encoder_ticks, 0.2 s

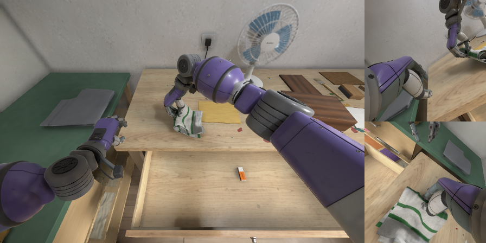R joints 91 7 -68 54 77 -79 -48, 563 16 219, -1 -29 -96, 2 96 -29, 0, tips 18 47 120, 24 60 125, 4 56 123, -13 54 122. L joints 46 72 -65 140 -24 -65 92, 439 214 258, 56 0 -83, -83 0 -56, 31, tips 15 -23 125, 21 -70 125, 4 -70 125, -12 -71 121. Torso joints 473. Base. Head 0 49. Camera 144 0 652, 66 0 -75, 0 -100 0
3079,2124,1271,2657,2929,1147,1506,0,18,47,120,24,60,125,4,56,123,-13,54,122,2574,2863,1310,3638,1779,1305,3096,31,15,-23,125,21,-70,125,4,-70,125,-12,-71,121,473,0,0,2048,2048,2603

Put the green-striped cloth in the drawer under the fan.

3081,2141,1277,2682,2933,1138,1513,0,19,66,110,20,40,117,4,53,121,-13,54,122,2574,2862,1310,3639,1779,1304,3095,32,15,-23,125,21,-69,125,4,-70,125,-12,-71,121,473,0,0,2048,2049,2603
